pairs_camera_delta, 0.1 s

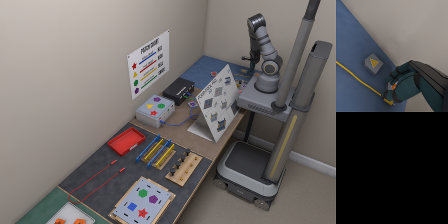R 629 -312 1979, -3 80 60, 46 -53 71, 20, tips 13 23 105, 20 55 106, 5 56 105. Base. Camera 1093, -1 -77 -64

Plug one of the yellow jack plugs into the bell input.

position x=-9 y=+31 z=+25 rotation rx=+2.6 ry=+5.2 rz=+1.8 thumb thumb_x=-1 thumb_y=+0 thumb_z=+0 index index_x=+0 index_y=+0 index_z=+0 middle middle_x=+0 middle_y=-1 middle_z=+0
